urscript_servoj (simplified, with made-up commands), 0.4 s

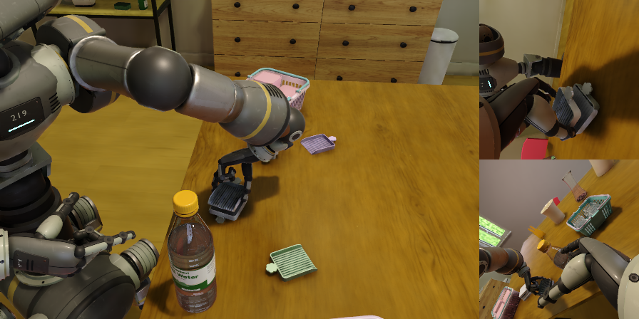R joints 50 35 -11 135 -101 68 -90, 520 -45 239, -22 96 -15, 94 17 -30, 61, tips 13 -11 103, 13 89 104, 5 37 62, -9 34 56, -18 32 50. L joints 130 -16 128 103 58 99 -69, 490 264 46, 13 -51 -85, 97 24 0, 41, tips 12 -3 104, 12 -74 105, 5 -38 52, -9 -35 47, -18 -35 43. Torso joints 177. Camera 899 -215 626, -49 62 -61, 79 62 0
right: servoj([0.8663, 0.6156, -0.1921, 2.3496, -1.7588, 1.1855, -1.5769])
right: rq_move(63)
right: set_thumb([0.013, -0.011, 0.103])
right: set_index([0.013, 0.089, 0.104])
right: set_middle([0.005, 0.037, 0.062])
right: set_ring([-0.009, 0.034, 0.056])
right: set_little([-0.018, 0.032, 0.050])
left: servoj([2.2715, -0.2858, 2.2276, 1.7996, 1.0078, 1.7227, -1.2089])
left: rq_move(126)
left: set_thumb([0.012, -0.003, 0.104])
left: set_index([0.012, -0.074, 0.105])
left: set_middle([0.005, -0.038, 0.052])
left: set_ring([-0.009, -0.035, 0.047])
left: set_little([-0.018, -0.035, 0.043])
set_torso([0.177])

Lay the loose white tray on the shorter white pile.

right: servoj([0.8666, 0.6151, -0.1932, 2.3488, -1.7598, 1.1856, -1.5773])
right: set_thumb([0.013, -0.010, 0.103])
right: set_index([0.014, 0.089, 0.104])
right: set_middle([0.005, 0.036, 0.063])
left: servoj([2.2634, -0.2652, 2.2440, 1.7894, 1.0099, 1.7142, -1.2060])
left: rq_move(173)
left: set_thumb([0.012, -0.014, 0.105])
left: set_index([0.013, -0.062, 0.105])
left: set_middle([0.005, -0.037, 0.053])
left: set_ring([-0.008, -0.035, 0.048])
